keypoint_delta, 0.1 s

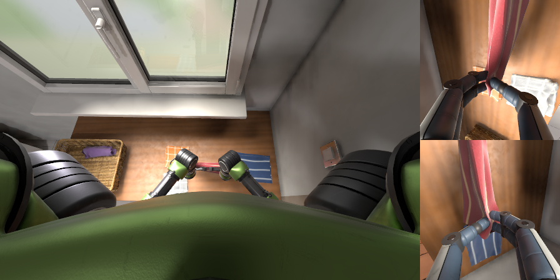R 80 887 187, 0 91 42, 5 -42 91, 0, tips 0 -9 144, 12 7 146, -12 7 146. L -101 886 193, 0 91 41, -5 41 -91, 0, tips 0 8 144, 12 -9 146, -12 -10 146. Base. Head 0 69. Camera 1071, 0 93 36, 100 0 0

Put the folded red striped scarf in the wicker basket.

R495481488500495512500493511t500517491i500485492m500486493 L495481486500493517499495508t500482490i500515493m500515493 B500500500
